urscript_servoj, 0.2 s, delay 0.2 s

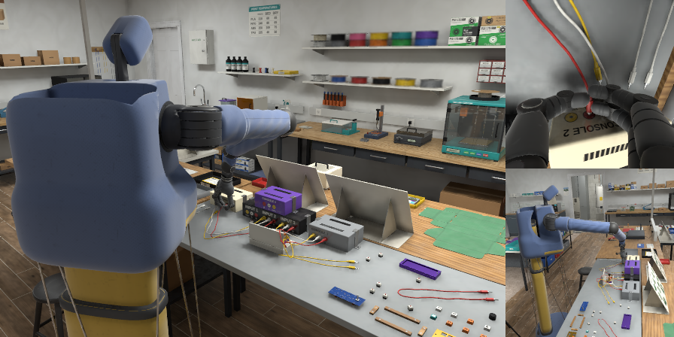R joints 84 24 -114 79 -48 -3 87, 895 -60 31, 17 20 -96, 49 83 26, 0, tips 0 -12 159, 15 6 159, -15 13 161. Torso joints 905. Base. Camera -1071 -642 890, 93 19 -30, 20 -98 -1
servoj([1.4584, 0.4108, -1.9901, 1.3782, -0.8300, -0.0553, 1.5112])
rq_move(255)
set_thumb([0.000, -0.012, 0.159])
set_index([0.015, 0.006, 0.159])
set_middle([-0.015, 0.013, 0.161])
set_torso([0.905])
set_base([0.000, 0.000, 0.0000])

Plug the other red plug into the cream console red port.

servoj([1.4576, 0.4092, -1.9895, 1.3633, -0.8299, -0.0476, 1.5014])
set_thumb([0.000, 0.005, 0.148])
set_index([0.015, -0.005, 0.152])
set_middle([-0.015, -0.003, 0.152])
